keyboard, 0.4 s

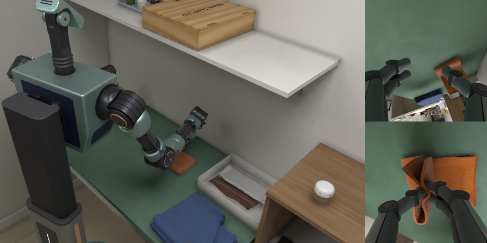R 38 1121 1402, -30 90 31, 62 44 -65, 0, tips 0 -10 146, 12 5 147, -12 6 147. L -277 1092 1607, 39 86 -34, 90 -27 34, 51, tips 0 34 145, 12 -33 147, -12 -34 147. Base. Camera 1243, 2 58 81, 100 -4 0

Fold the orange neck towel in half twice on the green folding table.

R> d7 f8 s9 i1 j1
